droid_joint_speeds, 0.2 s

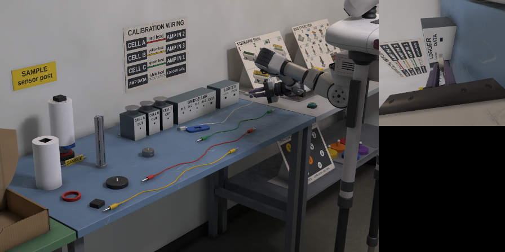R joints -7 105 120 104 -35 -102 134, 821 -210 928, 89 39 -25, -17 -23 -96, 13. Torso joints 615. Base. Camera -752 2062 1759, 62 -71 -34, -76 -66 0

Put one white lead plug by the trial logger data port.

[0.45, -0.14, 0.27, -0.56, -0.05, -0.38, 0.28, 1.00, 0.000, 0.000, 0.000, 0.00]
